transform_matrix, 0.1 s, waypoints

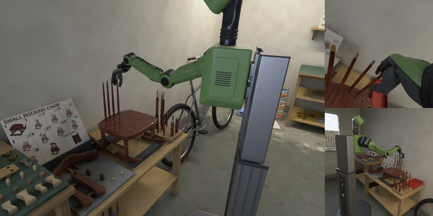R 737 -361 391, 8 -4 -100, 90 -42 8, 29, tips 15 25 124, 24 69 126, 6 69 125, -10 40 66. Base. Camera 17 917 838, 27 -88 -39, -95 -31 3
matrix: 0.423 0.903 0.075 0.737 0.906 -0.422 -0.037 -0.361 -0.001 0.084 -0.996 0.391; gripper: 0.029; thumb: 0.015 0.025 0.124; index: 0.024 0.069 0.126; middle: 0.006 0.069 0.125; ring: -0.010 0.040 0.066
base: 0.000 0.000 0.000

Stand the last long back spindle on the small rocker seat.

matrix: 0.424 0.903 0.067 0.737 0.906 -0.422 -0.033 -0.361 -0.002 0.074 -0.997 0.423; thumb: 0.015 0.024 0.124
base: 0.000 0.000 0.001
